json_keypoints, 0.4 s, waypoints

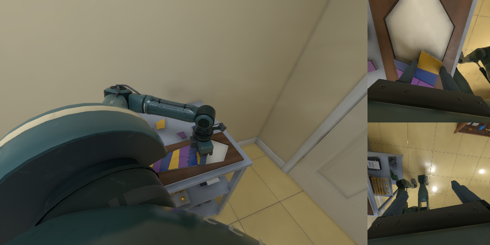R 320 -266 296, 0 0 -100, 0 -100 0, 110. L 342 284 37, 0 0 -100, -46 -89 0, 57. Base. Head 52 40. Camera 82 67 502, 48 60 -64, 78 -62 0
{"right": {"points": [319.8, -266.4, 415.9, 319.9, -201.2, 296.0, 319.8, -331.2, 295.9]}, "left": {"points": [343.0, 284.1, 156.8, 324.7, 249.7, 37.0, 360.2, 318.1, 36.7]}, "base": [0.0, 0.0, 0.000], "head": [0.901, 0.699]}

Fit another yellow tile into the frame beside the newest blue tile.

{"right": {"points": [319.7, -266.4, 416.0, 319.8, -201.2, 296.0, 319.8, -331.2, 295.9]}, "left": {"points": [340.5, 283.5, 155.8, 325.0, 253.6, 36.0, 355.1, 313.0, 35.7]}, "base": [-0.1, -0.2, 0.000]}
